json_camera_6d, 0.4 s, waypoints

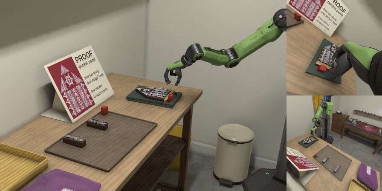R 156 -69 2081, -5 88 47, -87 -27 42, 30, tips 15 25 124, 23 70 125, 6 69 125, -10 41 65. Base. Camera 854, 3 -92 -39
{"arm": {"position": [0.156, -0.069, 2.081], "rotation": [-0.492, 0.385, -0.781, -0.869, -0.267, 0.416], "gripper": 0.030, "thumb": [0.015, 0.025, 0.124], "index": [0.023, 0.070, 0.125], "middle": [0.006, 0.069, 0.125], "ring": [-0.010, 0.041, 0.065]}, "base": [0.000, 0.000, 0.000]}

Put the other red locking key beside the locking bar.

{"arm": {"position": [0.159, -0.068, 2.085], "rotation": [-0.538, 0.347, -0.768, -0.841, -0.285, 0.461], "gripper": 0.030, "thumb": [0.015, 0.024, 0.124], "index": [0.023, 0.070, 0.125], "middle": [0.006, 0.069, 0.125], "ring": [-0.010, 0.040, 0.066]}, "base": [0.000, 0.000, 0.001]}
